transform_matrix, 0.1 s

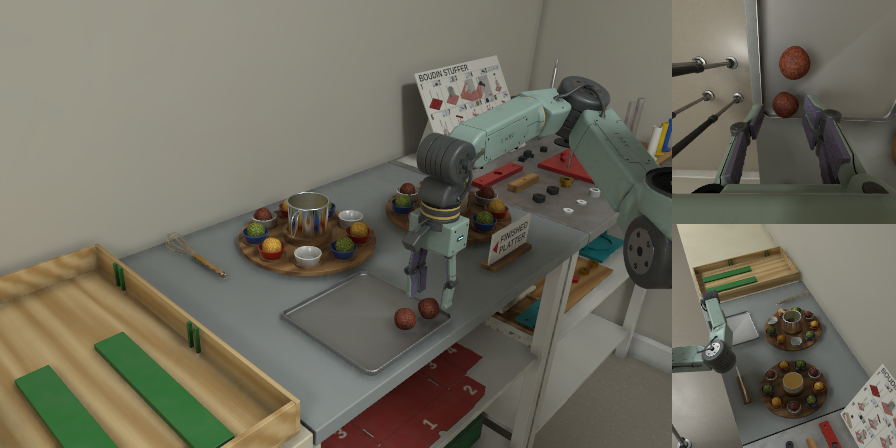R 536 155 880, 0 0 -100, 100 4 0, 50. Base. Camera 44 891 1445, 63 -63 -45, -70 -71 2
matrix: -0.042 0.999 -0.002 0.536 0.999 0.042 -0.004 0.155 -0.004 -0.002 -1.000 0.880; gripper: 0.050
base: 0.000 0.000 0.000

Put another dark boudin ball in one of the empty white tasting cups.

matrix: -0.042 0.999 0.000 0.536 0.999 0.042 -0.001 0.156 -0.001 0.000 -1.000 0.863
